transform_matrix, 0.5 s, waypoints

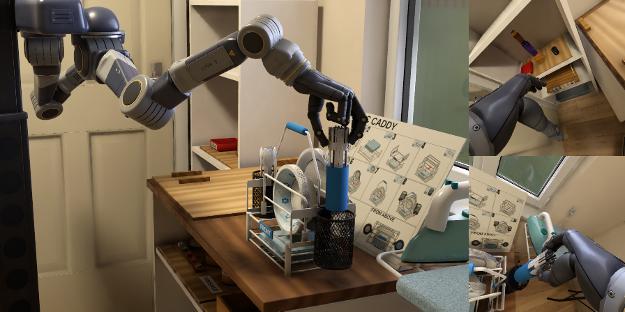R 292 -833 287, 12 -11 -99, 72 -68 17, 35, tips 15 21 124, 24 70 126, 6 71 125, -10 42 56, -22 42 51. L 405 220 177, 0 0 -100, -100 0 0, 96, tips 15 12 123, 21 -106 124, 4 -106 125, -13 -107 122, -28 -104 102. Base. Camera -526 -1711 530, 54 81 -23, 83 -55 0
right matrix: 0.686 0.717 0.123 0.292 0.728 -0.676 -0.114 -0.833 0.001 0.167 -0.986 0.287; gripper: 0.035; thumb: 0.015 0.021 0.124; index: 0.024 0.070 0.126; middle: 0.006 0.071 0.125; ring: -0.010 0.042 0.056; little: -0.022 0.042 0.051
left matrix: 0.001 -1.000 -0.002 0.405 -1.000 -0.001 0.000 0.220 0.000 0.002 -1.000 0.177; gripper: 0.096; thumb: 0.015 0.012 0.123; index: 0.021 -0.106 0.124; middle: 0.004 -0.106 0.125; ring: -0.013 -0.107 0.122; little: -0.028 -0.104 0.102
base: 0.000 0.000 0.000

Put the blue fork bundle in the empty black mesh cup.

right matrix: 0.686 0.718 0.114 0.290 0.727 -0.678 -0.108 -0.833 0.000 0.157 -0.988 0.217; gripper: 0.021; thumb: 0.016 0.036 0.121; index: 0.023 0.062 0.123; middle: 0.006 0.064 0.123; ring: -0.010 0.042 0.057; little: -0.021 0.041 0.052
left matrix: 0.001 -1.000 -0.001 0.405 -1.000 -0.001 0.000 0.220 0.000 0.001 -1.000 0.177
